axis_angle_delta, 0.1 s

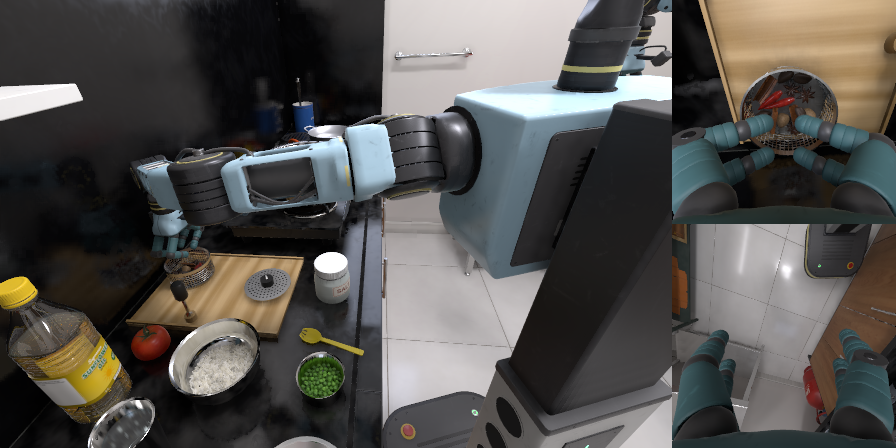R 331 -401 337, 0 0 -100, 0 100 0, 112, tips 19 -66 131, 19 66 131, -19 66 131, -19 -66 131. L 386 666 74, 0 0 -100, -91 41 0, 18, tips 19 17 109, 19 -17 110, -19 -17 109, -19 17 109. Base. Camera -300 404 535, 83 -16 -54, -22 -97 -5

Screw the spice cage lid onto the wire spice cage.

right position: 0.0 0.0 0.0; rotation: 0.56 -0.83 -0.03 0.1
left position: -0.4 1.1 1.3; rotation: 0.00 0.00 1.00 22.0; gripper: 1.8; thumb: 0.0 0.0 0.0; index: 0.0 0.0 0.0; middle: 0.0 -0.1 0.0; ring: 0.0 0.1 0.0
base: 0.0 0.0 0.0
